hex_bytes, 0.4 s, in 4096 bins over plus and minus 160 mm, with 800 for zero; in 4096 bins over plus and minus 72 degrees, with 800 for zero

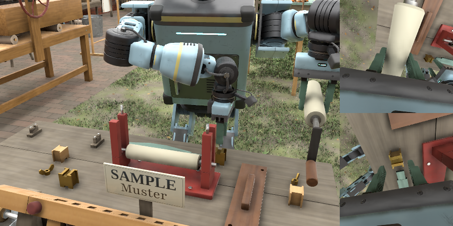R 153 485 945, 0 100 0, -32 0 -95, 50. L 339 311 758, -1 100 1, -95 -1 32, 44. Base. Camera 581, -1 39 92, 100 1 0

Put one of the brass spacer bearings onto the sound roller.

8167EA8AB8008008008CB800800800800800800B1C800800800
